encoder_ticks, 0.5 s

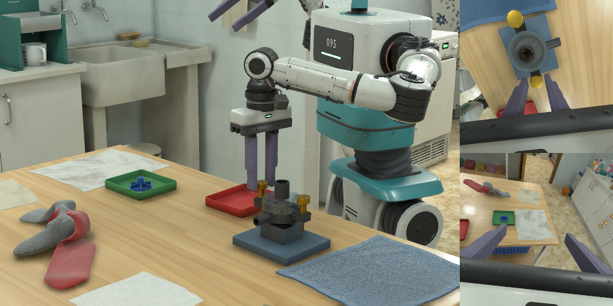R joints 99 124 -37 144 -63 74 19, 300 -361 394, 84 7 -54, 14 -98 10, 128. L joints 82 54 -72 97 -94 102 144, 481 299 132, 0 0 -100, 98 21 0, 37. Torso joints 391. Base. Camera 1131 1722 668, -36 -89 -29, -93 38 -1
3174,3460,1631,3685,1326,2893,2261,128,2977,2658,1224,3146,979,3203,3685,37,391,0,0,2048

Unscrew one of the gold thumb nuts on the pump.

3174,3461,1630,3685,1325,2893,2261,128,2991,2660,1205,3142,991,3195,3259,36,392,0,0,2048
